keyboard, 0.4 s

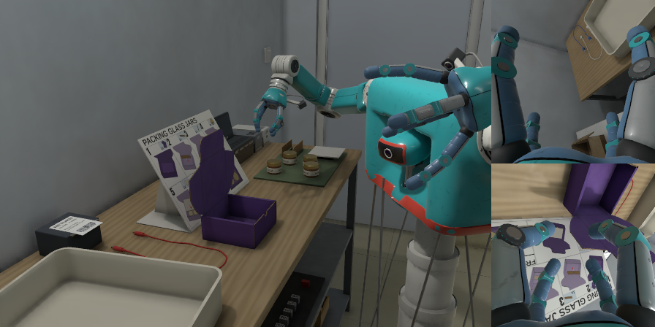R 50 336 1322, -34 83 -44, -71 -53 -46, 51, tips 0 -34 123, 30 0 123, 0 30 123, -30 0 123. L 179 137 529, -92 37 12, 25 32 91, 126, tips 0 73 123, 73 0 123, 0 -73 123, -73 0 123. Base. Camera 584, -1 32 95, 100 3 0

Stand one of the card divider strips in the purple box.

R> d22 f46 w88 i15 q12 j3 x25 thumb 0 8 -2 index -6 0 -2 middle 0 -6 -2 ring 6 0 -2
